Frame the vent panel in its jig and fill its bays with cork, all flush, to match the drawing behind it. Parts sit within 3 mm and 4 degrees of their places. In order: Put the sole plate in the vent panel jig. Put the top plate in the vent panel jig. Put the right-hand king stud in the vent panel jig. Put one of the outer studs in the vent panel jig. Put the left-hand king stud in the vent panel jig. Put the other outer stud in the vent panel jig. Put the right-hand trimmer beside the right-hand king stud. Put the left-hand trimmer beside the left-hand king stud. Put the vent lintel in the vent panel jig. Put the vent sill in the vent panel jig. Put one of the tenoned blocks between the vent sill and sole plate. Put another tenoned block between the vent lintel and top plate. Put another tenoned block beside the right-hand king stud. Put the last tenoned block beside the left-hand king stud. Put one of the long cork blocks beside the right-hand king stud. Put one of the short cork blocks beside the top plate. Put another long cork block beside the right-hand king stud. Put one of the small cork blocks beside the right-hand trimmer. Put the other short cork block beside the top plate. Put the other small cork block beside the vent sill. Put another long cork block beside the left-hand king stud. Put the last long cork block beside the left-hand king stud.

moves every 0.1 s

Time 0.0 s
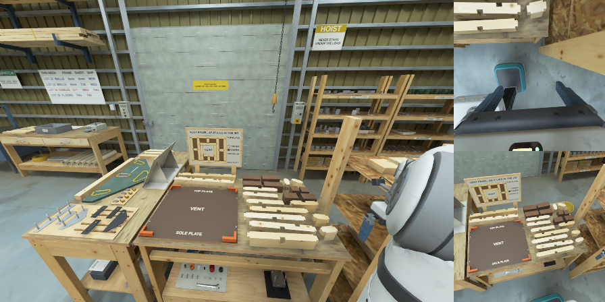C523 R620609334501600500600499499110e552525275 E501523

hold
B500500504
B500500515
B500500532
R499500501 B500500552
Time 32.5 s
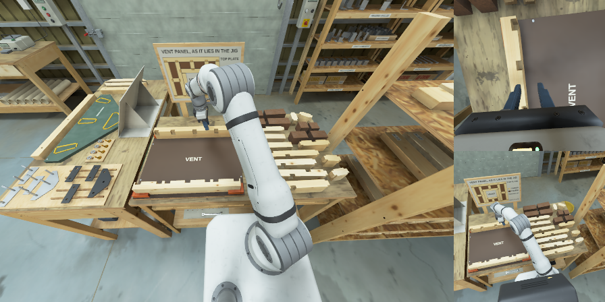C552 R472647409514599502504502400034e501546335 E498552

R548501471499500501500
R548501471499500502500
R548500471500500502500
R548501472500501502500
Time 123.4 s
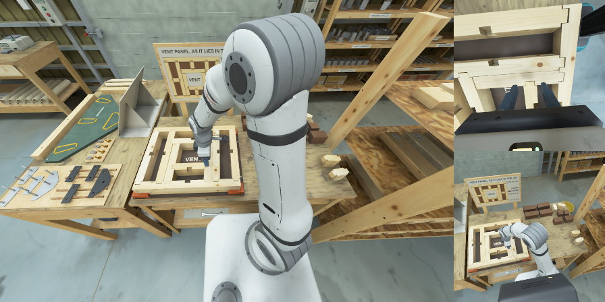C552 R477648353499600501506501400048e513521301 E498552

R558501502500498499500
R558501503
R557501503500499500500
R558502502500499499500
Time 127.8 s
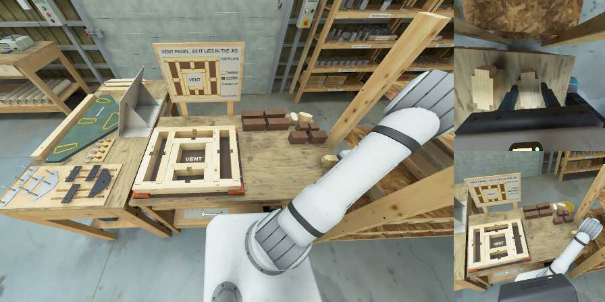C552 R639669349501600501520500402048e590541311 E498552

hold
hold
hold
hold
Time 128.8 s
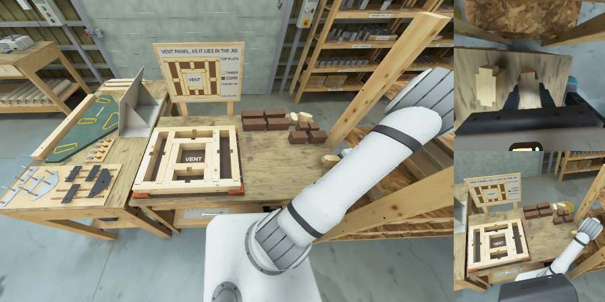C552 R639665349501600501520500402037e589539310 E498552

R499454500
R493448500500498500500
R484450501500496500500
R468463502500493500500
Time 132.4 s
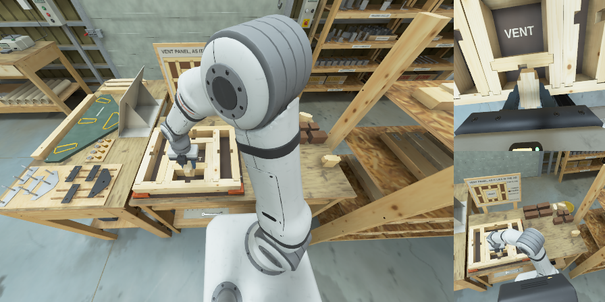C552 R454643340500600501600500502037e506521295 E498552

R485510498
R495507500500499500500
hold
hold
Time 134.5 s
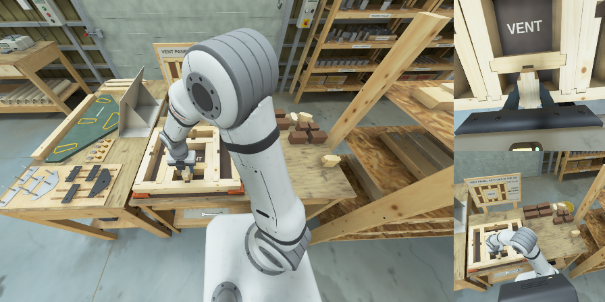C552 R452652340499600500600500504037e499524299 E498552

R500515500499500500500
R500514500
R500513500
R500513500
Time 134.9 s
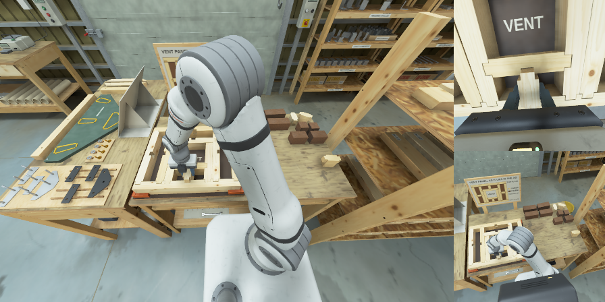C552 R452658340499600500600501504037e496527302 E498552

R500514500
R500515500
R500513500
R500509500500500500511
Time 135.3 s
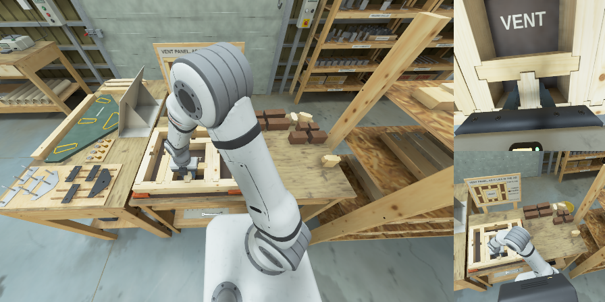C552 R452664340500600499600500504037e493529305 E498552

R500505500
hold
hold
hold
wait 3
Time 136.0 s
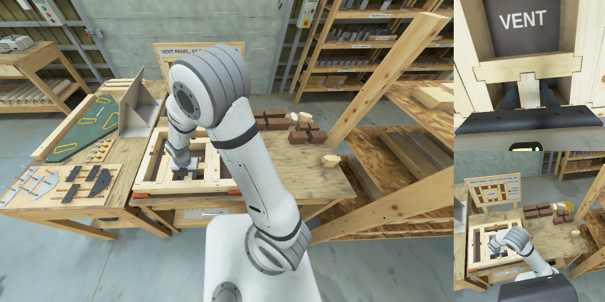C552 R452665340500600499600500504048e492530306 E498552

R500492500
R500482500
R501466500
R506457500500501500500
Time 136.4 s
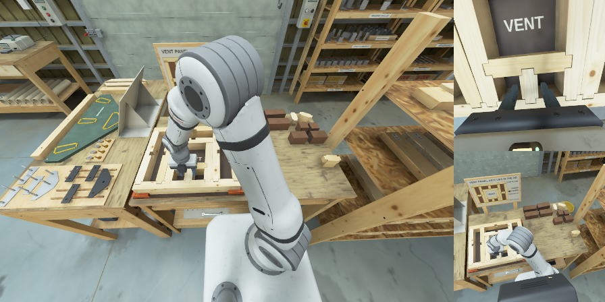C552 R452658340500600500600500504048e496527302 E498552

R523464503500506500500
R543479506500511500500
R556493509500515500500
R559498509500515500500
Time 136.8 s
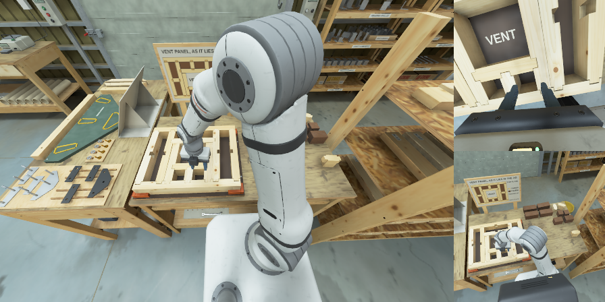C552 R469648343499600500599501488048e509520297 E498552

R559501508500515499500
R559501508500515499500
R559502509500515499500
R560501509500515499500
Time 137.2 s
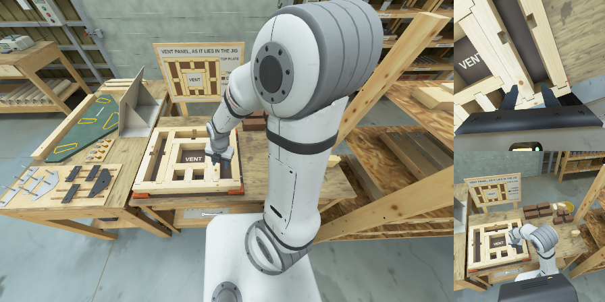C552 R493648346499600500595501468048e520518295 E498552

R559501509500515499500
R559501508500515499500
R559502508500516499500
R559502509500515499500
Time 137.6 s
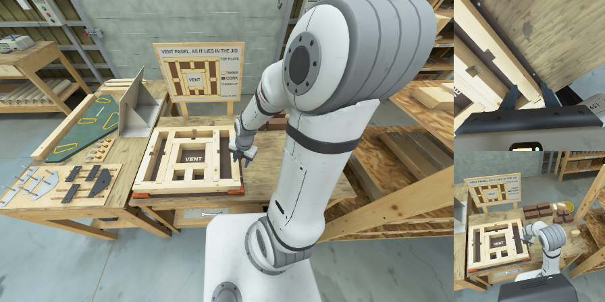C552 R517648350499600500586501448048e528516295 E498552

R559501509500515499500
R559501509500515499500
R560501509500515499500
R560502509500515499500
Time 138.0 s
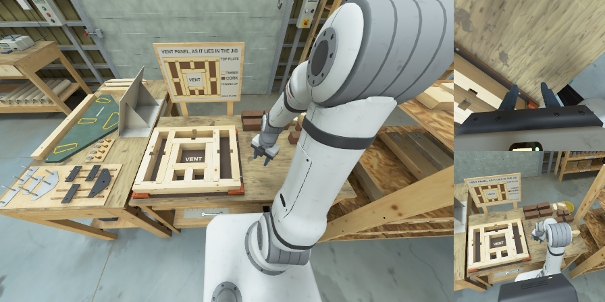C552 R541649354499600500573501432048e536517297 E498552

R559502509500515499500
R559502509500516499500
R559502509500515498500
R560502509500515498500
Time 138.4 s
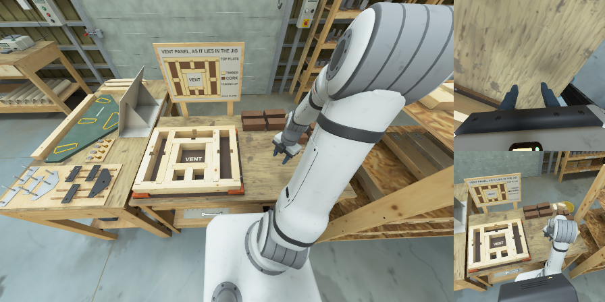C552 R564649358499600500557500418048e545519301 E498552

R560501509500515499500
R560501509500515499500
R560502510500515499500
R559502510500515499500
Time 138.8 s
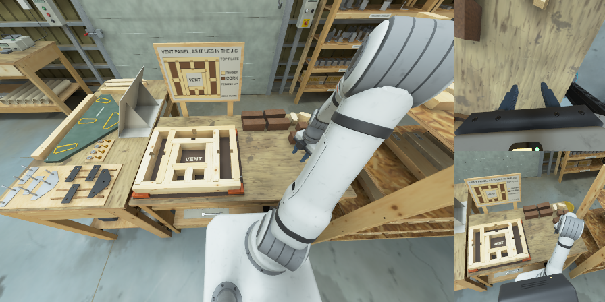C552 R588650362500600500539500408048e556522306 E498552

R559502510500516499500
R559502509500515499500
R560502509501515499500
R560502509501515499500
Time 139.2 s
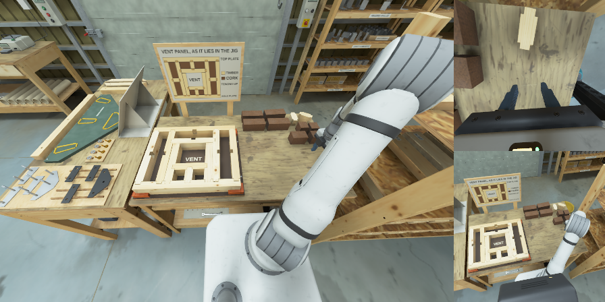C552 R612650365500600501518501402048e568528311 E498552

R559503509500515500500
R557505509500515500500
R550510508500513499500
R539514505500510499500
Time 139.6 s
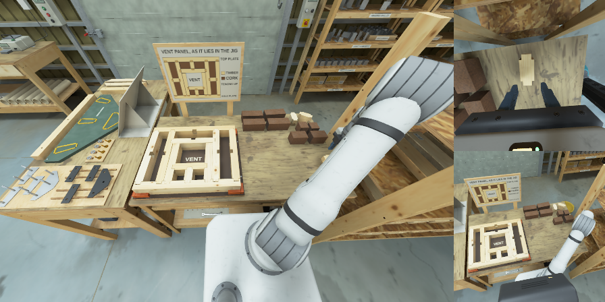C552 R633653369500600500499500400048e580537315 E498552

R523516503500506499500
R511514502
R503508501
hold
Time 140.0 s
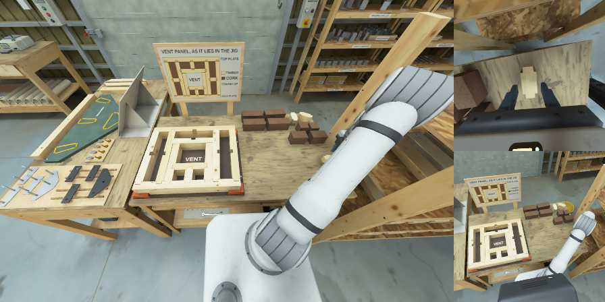C552 R638658370500600500495500400048e586542318 E498552

hold
R500507500
R500515500
R500520500
R500519500
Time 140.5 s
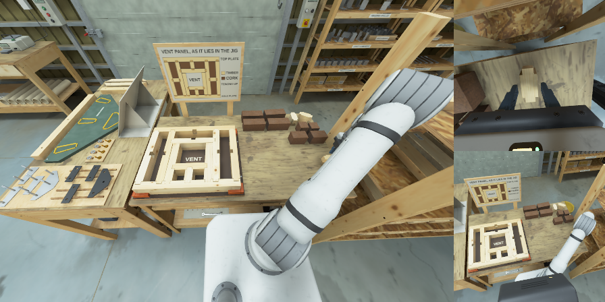C552 R638661370501600500495500400048e587544320 E498552

R500518500
R500517500
R500511500
hold
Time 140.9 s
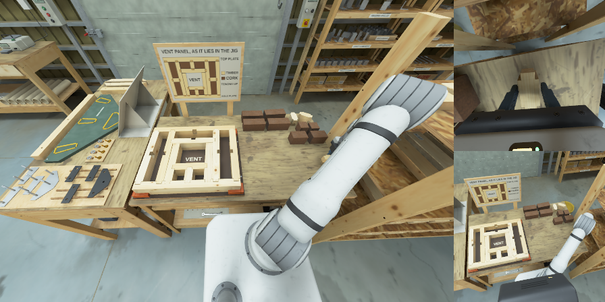C552 R638669370501600500495500400048e589547322 E498552

hold
R499500499500501500478
R500500500
hold
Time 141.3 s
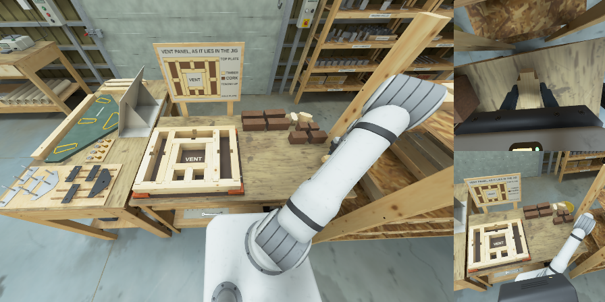C552 R638669370501600500494500400040e589547322 E498552

hold
hold
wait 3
R500492500
R500482500
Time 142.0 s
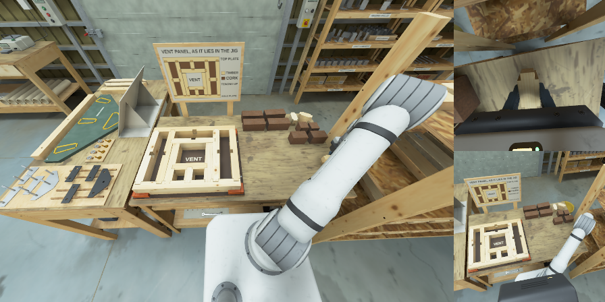C552 R638668370501600500494500400037e589547321 E498552

R500466500
R499454500500499500500
R492447502500498500500
R482449504500495500500
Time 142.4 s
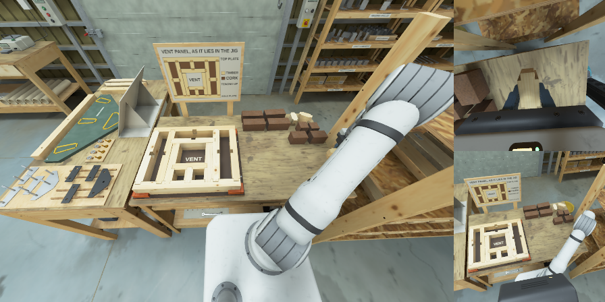C552 R637652370501600501495501400037e583539316 E498552

R466463507500491500500
R453479510500488501500
R444492511500486501500
R443497512500486500500
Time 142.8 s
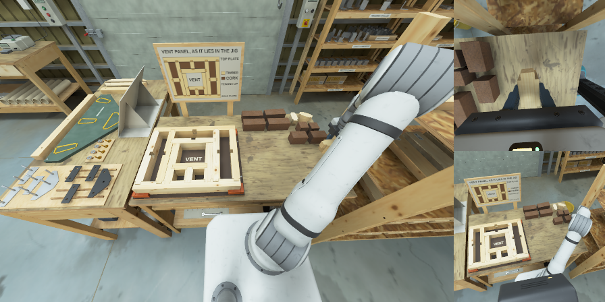C552 R620641373501600501511501401037e571531313 E498552

R442500512500485500500
R442500512500485501500
R442500512500485501500
R443499512500486500500
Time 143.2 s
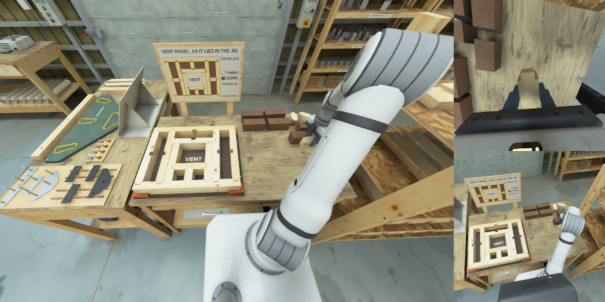C552 R596641378501600501531501405037e560527313 E498552

R442499512500486500500
R442499512500486501500
R443500512500485501500
R443500512500485501500
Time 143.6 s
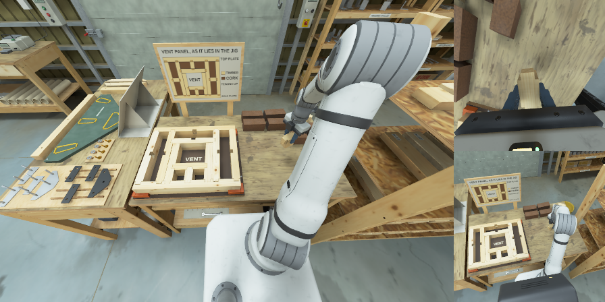C552 R576641382501600501547500412037e550525313 E498552

R442500512500485501500
R442499512500486500500
R443499512500486500500
R443500512500485501500
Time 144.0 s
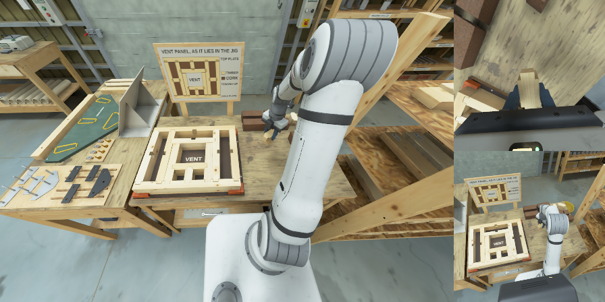C552 R552641387501600501564500423037e540524315 E498552

R443500512500485501500
R443500512500485501500
R442499512500486500500
R442500512500486500500
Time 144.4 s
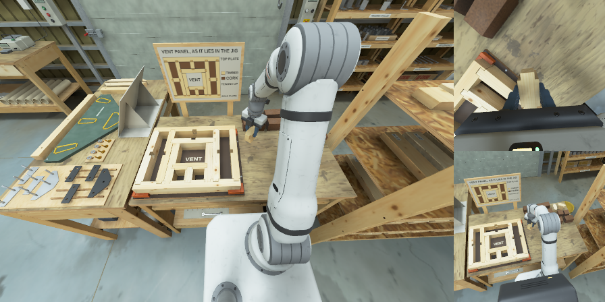C552 R526641392500600500580500440037e531526318 E498552

R443500512500485501500
R443500513500485501500
R443500513500485501500
R442500512500485501500
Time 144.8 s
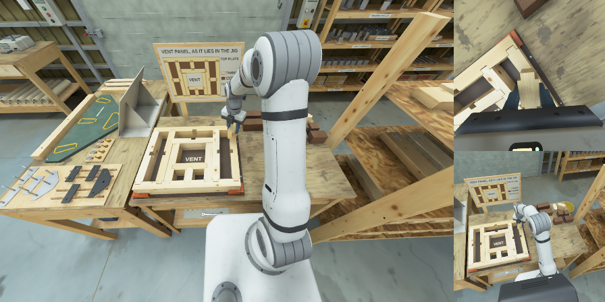C552 R502641396500600500591500458037e521530323 E498552

R442500512500486501500
R443499512500486500500
R443500512501486500500
R443500512501485501500
